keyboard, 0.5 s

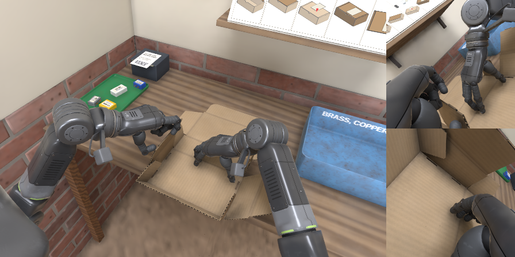R 85 599 483, 1 100 7, -85 -2 52, 96, tips 14 -10 124, 21 102 125, 4 101 124, -13 102 121, -28 101 104. L -48 479 470, 41 88 22, -78 47 -41, 29, tips 17 -17 107, 16 -77 107, 6 -44 74, -10 -40 66, -22 -39 60. Base. Camera 614, 3 68 74, 100 -4 0

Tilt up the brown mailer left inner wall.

R> a1 x3 L> a71 f16 w25
